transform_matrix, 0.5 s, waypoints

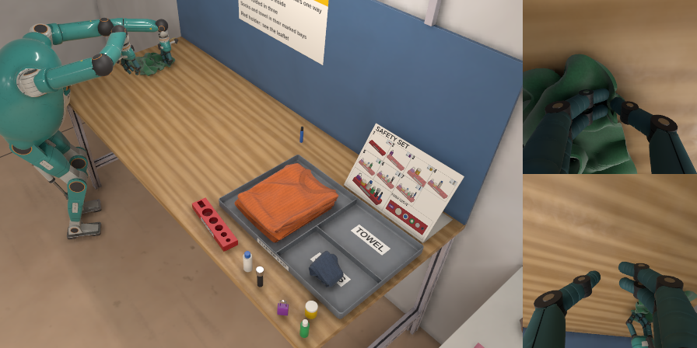R 487 -4 178, 12 13 -98, -67 75 2, 23, tips 0 -21 146, 12 19 147, -12 20 146. L 686 313 20, 3 2 -100, 30 -95 -1, 1, tips 0 9 143, 12 -9 145, -12 -10 144. Base. Camera 535 -2306 1488, 19 71 -68, 96 -27 -1
right matrix: -0.737 -0.666 0.117 0.487 -0.653 0.746 0.132 -0.004 -0.176 0.021 -0.984 0.178; gripper: 0.023; thumb: 0.000 -0.021 0.146; index: 0.012 0.019 0.147; middle: -0.012 0.020 0.146
left matrix: 0.953 0.301 0.029 0.686 0.301 -0.953 0.023 0.313 0.035 -0.013 -0.999 0.020; gripper: 0.001; thumb: 0.000 0.009 0.143; index: 0.012 -0.009 0.145; middle: -0.012 -0.010 0.144
base: 0.000 0.000 0.000

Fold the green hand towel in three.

right matrix: -0.704 -0.702 0.110 0.487 -0.689 0.712 0.134 0.007 -0.172 0.019 -0.985 0.177; gripper: 0.025; index: 0.012 0.020 0.147; middle: -0.012 0.021 0.146
left matrix: 0.952 0.301 0.046 0.686 0.300 -0.954 0.023 0.311 0.050 -0.008 -0.999 0.034; gripper: 0.000; thumb: 0.000 -0.007 0.135; index: 0.012 0.004 0.139; middle: -0.012 0.003 0.139
base: 0.000 0.000 -0.001
